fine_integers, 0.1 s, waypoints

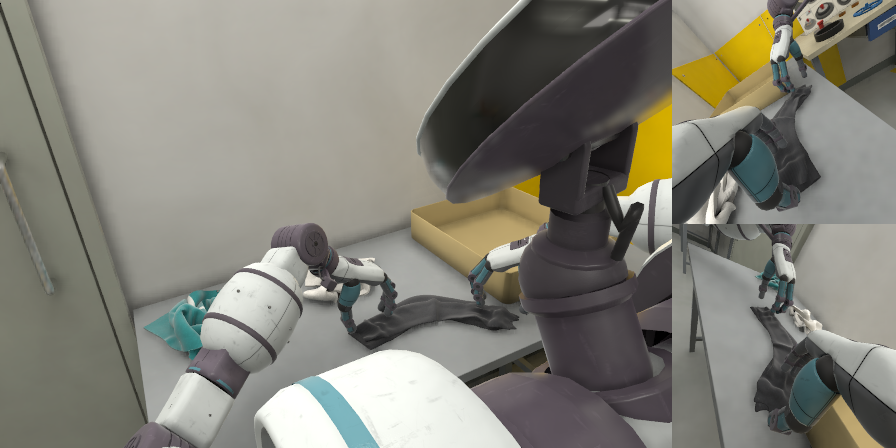R 617 -392 52, 5 5 -100, 74 67 7, 70, tips 21 13 153, 30 103 155, 6 104 154. L 717 -113 56, 1 -7 -100, -11 99 -7, 70, tips 21 -12 153, 30 -103 155, 6 -103 154. Base. Camera -63 264 704, 83 -34 -44, -42 -91 -8
61714,-39168,5163,12728,28492,1069,7041,2139,1273,15312,2978,10319,15471,609,10390,15394,71741,-11279,5604,-1714,31276,-1125,7021,2141,-1249,15293,2982,-10318,15462,573,-10301,15437,0,0,0

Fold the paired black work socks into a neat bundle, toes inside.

61745,-39227,2360,12733,28490,1062,7066,2146,1277,15314,2975,10324,15470,598,10412,15386,71781,-11273,2706,-1720,31296,-1063,7065,2155,-1221,15292,2978,-10338,15462,579,-10365,15439,-25,0,4
